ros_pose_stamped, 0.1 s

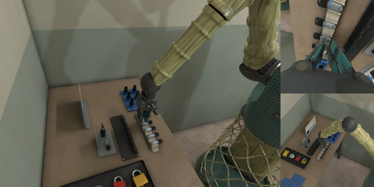R 651 -407 61, -4 -13 -99, 96 -28 0, 16. Base. Camera 1059 39 676, -51 -60 -61, -80 59 9
pose: {position: {x: 0.6511, y: -0.4069, z: 0.0607}, orientation: {x: 0.799, y: 0.597, z: -0.056, w: 0.043}}
gripper: {position: 0.0158}
base: {forward: 0.0000, left: 0.0000, turn_left: 0.000}

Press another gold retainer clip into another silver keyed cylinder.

pose: {position: {x: 0.6548, y: -0.4095, z: 0.0613}, orientation: {x: 0.799, y: 0.597, z: -0.056, w: 0.043}}
gripper: {position: 0.0080}
